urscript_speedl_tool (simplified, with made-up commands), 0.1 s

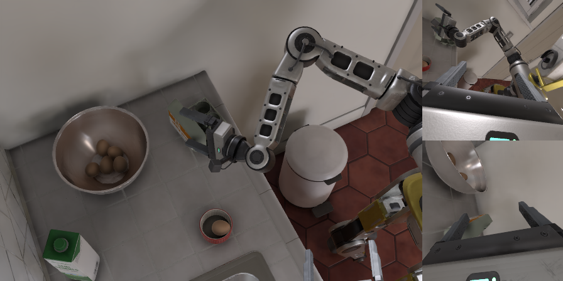R -86 1162 618, -85 17 50, -6 -97 23, 110. L 221 975 248, 10 27 96, 91 -42 3, 110. Camera 1345, -2 89 45, 100 2 0

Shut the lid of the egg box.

right: speedl(in_tool([-0.088, 0.021, -0.041, -0.13, 0.05, 0.06]), a=5)
right: rq_move(0)
left: speedl(in_tool([0.000, 0.000, 0.000, 0.00, 0.00, 0.00]), a=5)
left: rq_move(0)
